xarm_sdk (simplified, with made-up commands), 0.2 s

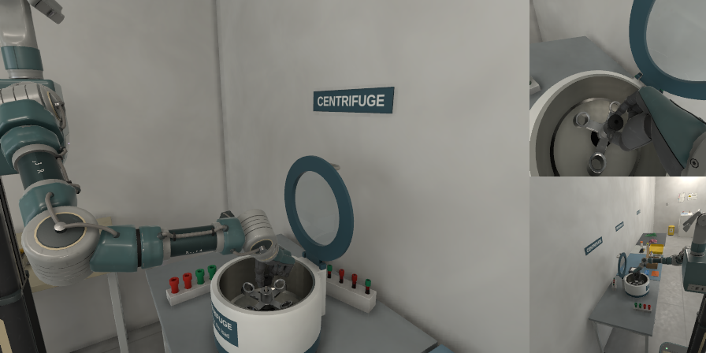R 509 -371 164, -9 23 -97, 93 36 0, 14, tips 15 28 124, 15 67 125, 6 45 63, -10 42 56, -22 42 50. Base. Camera 189 -966 605, 46 85 -25, 88 -48 -3
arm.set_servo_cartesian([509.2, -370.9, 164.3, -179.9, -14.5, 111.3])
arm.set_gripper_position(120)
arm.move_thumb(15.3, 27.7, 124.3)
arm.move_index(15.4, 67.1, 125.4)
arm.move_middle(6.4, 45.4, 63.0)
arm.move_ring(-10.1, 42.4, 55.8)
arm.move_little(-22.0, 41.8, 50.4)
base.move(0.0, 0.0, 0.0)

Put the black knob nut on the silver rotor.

arm.set_servo_cartesian([508.6, -370.7, 159.4, -179.8, -14.5, 111.2])
arm.set_gripper_position(0)
arm.move_thumb(15.4, 38.3, 121.9)
arm.move_index(17.0, 55.1, 122.3)
arm.move_middle(6.5, 44.6, 63.6)
arm.move_ring(-10.2, 42.6, 55.7)
arm.move_little(-21.5, 41.4, 50.6)
base.move(-0.1, -0.1, 0.0)
